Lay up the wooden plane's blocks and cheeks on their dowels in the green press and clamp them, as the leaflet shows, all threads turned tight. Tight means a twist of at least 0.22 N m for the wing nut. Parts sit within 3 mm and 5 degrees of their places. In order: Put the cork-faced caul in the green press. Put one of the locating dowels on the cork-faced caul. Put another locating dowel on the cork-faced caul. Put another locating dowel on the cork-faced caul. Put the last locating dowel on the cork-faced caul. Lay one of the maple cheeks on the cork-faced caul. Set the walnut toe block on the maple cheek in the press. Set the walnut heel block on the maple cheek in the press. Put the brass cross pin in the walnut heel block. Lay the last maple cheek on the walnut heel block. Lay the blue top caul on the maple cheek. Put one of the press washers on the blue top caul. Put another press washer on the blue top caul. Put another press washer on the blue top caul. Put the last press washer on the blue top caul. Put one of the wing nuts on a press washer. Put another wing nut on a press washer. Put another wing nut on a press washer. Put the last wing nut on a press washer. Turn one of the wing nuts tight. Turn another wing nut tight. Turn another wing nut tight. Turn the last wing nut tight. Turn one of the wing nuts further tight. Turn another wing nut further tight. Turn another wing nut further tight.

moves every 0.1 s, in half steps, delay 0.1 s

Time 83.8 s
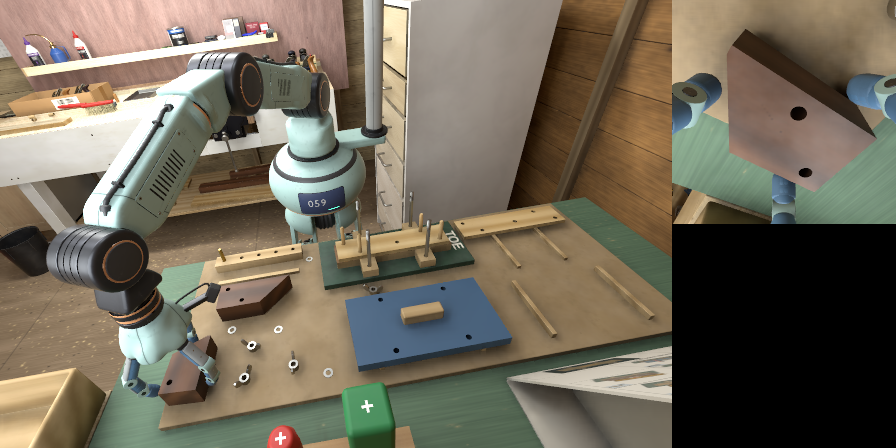C537 R420616315500600500514500401081t500452647i542524646m458524647e446529394

Rt500505500i496497500m504497500
Rt500505500i496498500m504497500
Rt500505500i496498500m504497500
Rt500505500i496498500m504498500
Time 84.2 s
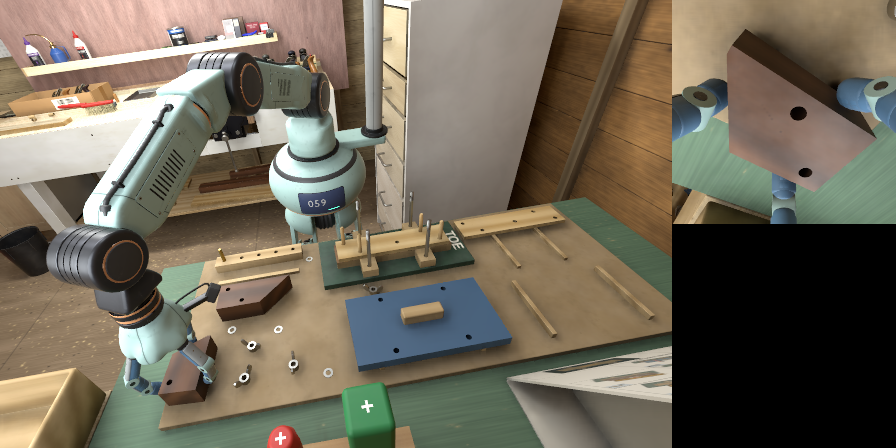C537 R420616315500600500514500401070t500457647i538522646m462522647e446529394

Rt500505500i496498500m504498500
Rt500500499i500500501m504498500
Rt500501500i499500500m501500500
Rt500506499i493496499m507496499
Rt500512498i486492497m513493497
Rt500515496i482490495m518490494
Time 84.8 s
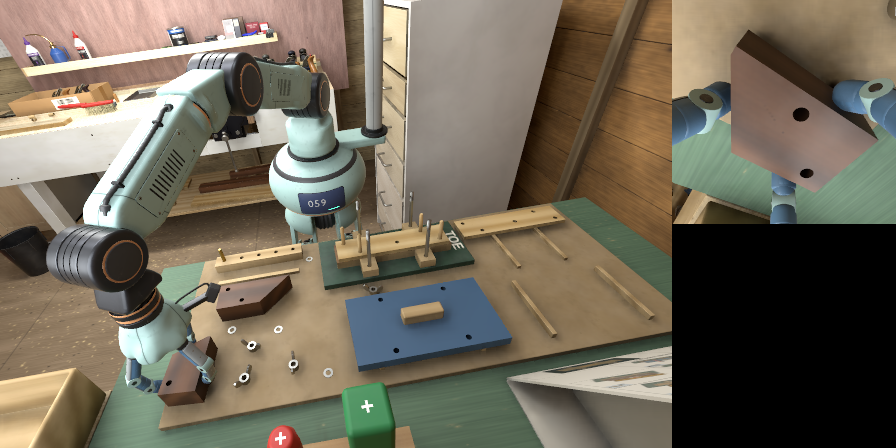C537 R420616315500600500514500401064t500460647i536521647m466519647e446529394

Ri482490495
Rt500510497i481491494m517494495
Rt500508498m516496496
Ri480491494m517497496
R500496500i481492495
R500482500
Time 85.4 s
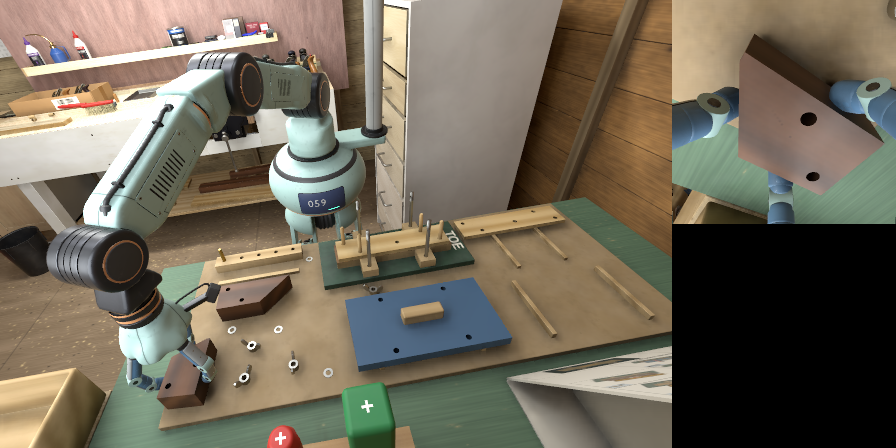C537 R420616315500600500514500401058t500465645i536519646m467516646e446529394

R503464500500498500500
R509446505500496500500i481493495m518498496
R523436513500490500500
R551446529500480500500
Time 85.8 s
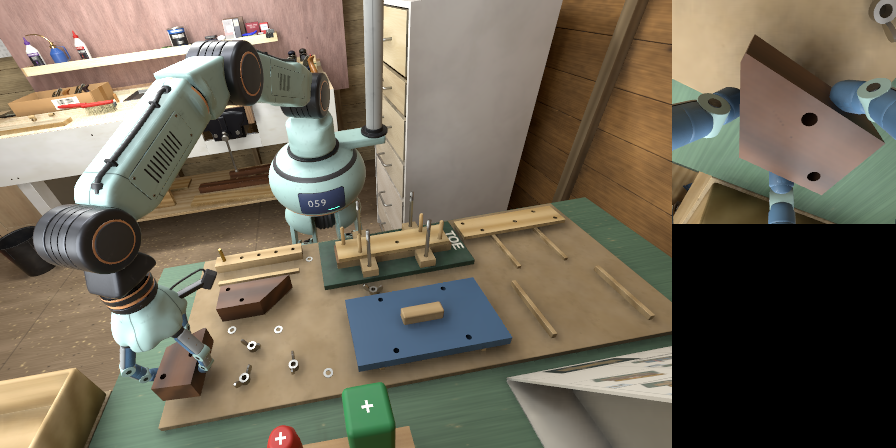C537 R422608316500600500517500401058t500466645i536520646m467517646e447525396

R577458544500468500500
R588468551500464500500m519498495
R588470551500464500500
R591470551503462500500t500506498
